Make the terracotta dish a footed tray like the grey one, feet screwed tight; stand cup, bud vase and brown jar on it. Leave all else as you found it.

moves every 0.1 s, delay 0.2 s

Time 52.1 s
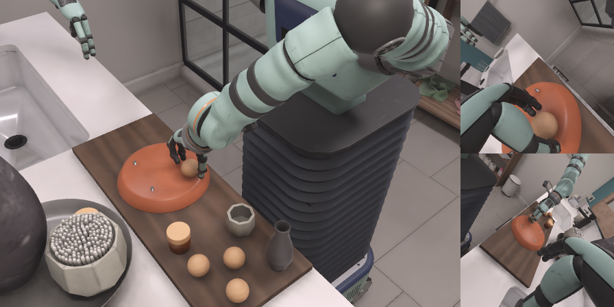C543 R423628474500600500556500417081t513490603i518589604m503590605e447583552 L485661414500600500587500450049t513492604i518430605m503430605e548561382

L500499499500446501500e483494521
L500498499499447501500e481504515
L500498499499447500500e479512511
L501499500500447499500t500497500i500501500m500502500e475506523
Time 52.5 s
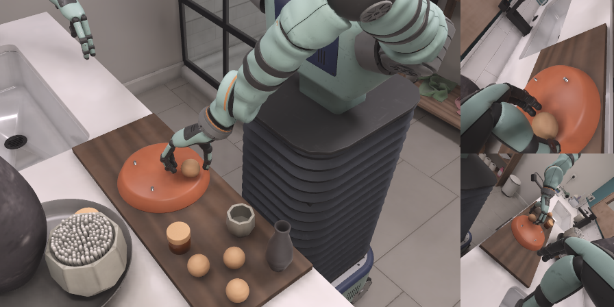C543 R423628474500600500556500417081t513490603i518589604m503590605e447583552 L484660413499600500595501530049t513492604i518430605m503430605e542558390

L501499500500451500500t500496500i500502500m500501500
L501498501499456500500t500489499i500506499m500503499
L501498502499471500500t500499500i500501500m500501500
Li500501500m500501500
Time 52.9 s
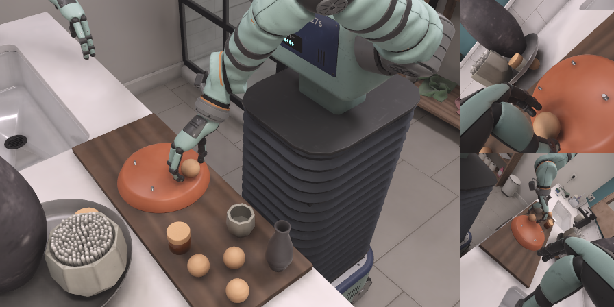C543 R423628474500600500556500417081t513490603i518589604m503590605e447583552 L485660413500600500549500587043t513487604i518432605m503431605e532558403

Lt500504500i500499500
hold
hold
hold
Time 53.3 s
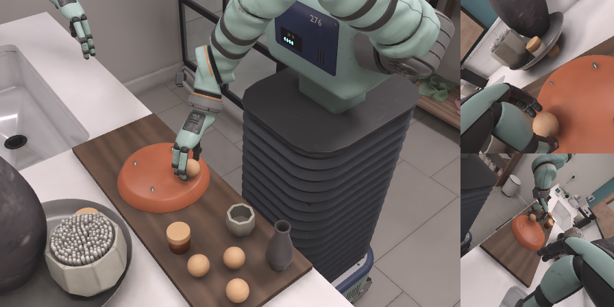C543 R423628473500600500556500417081t513490603i518589604m503590605e447583552 L485660413500600500540500592044t513489604i518433605m503432605e531558406

L502499502t500499500
L503499501t500493500i500504500m500502500
Lt500498500i500502500
Lt500495500i500507500m500507500
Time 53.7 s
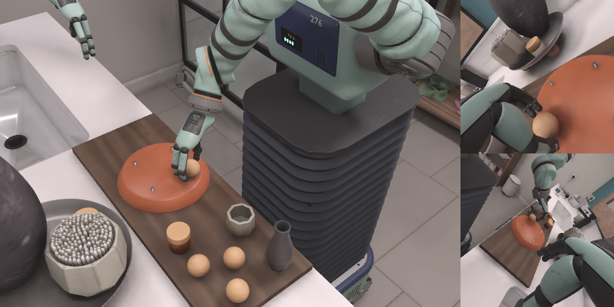C543 R423628474500600500556500417081t513490603i518589604m503590605e447583552 L485660413500600500541500591044t513489604i518433605m503432605e530558406

Lt500496500i500505500m500510500
L502499500500499500500m500505500
Lt500501500i500499500m500505500
Lt501489498i500507499m500503499
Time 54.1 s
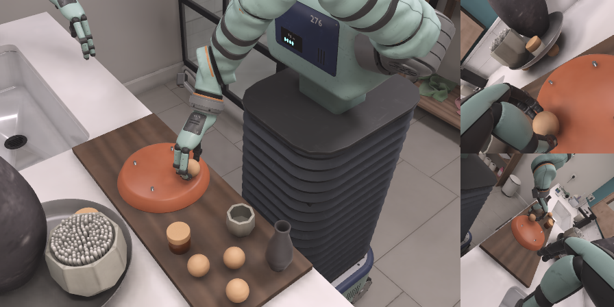C543 R423628474500600500556500417081t513490603i518589604m503590605e447583552 L485660413500600500540500591032t513484604i518438605m503440605e530558406

Lt502476493i499516496m501507497
Lt502471490i499519494m501508496
L501503500i499519494m501508497
L501507500t502471490i500521494m500510497
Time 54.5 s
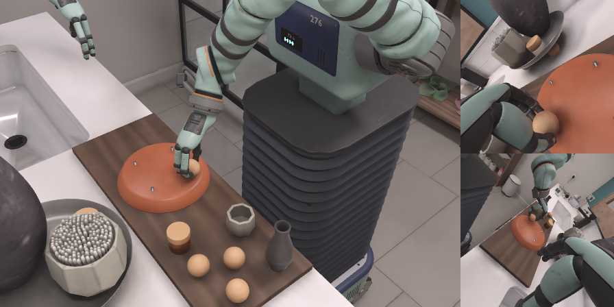C543 R423628474500600500556500417081t513490603i518589604m503590605e447583552 L485660413500600500540500592028t513481604i517440605m503441605e530558406

L501507500t503468488i500522493m500511497
Lt504467487
hold
Lm501511496
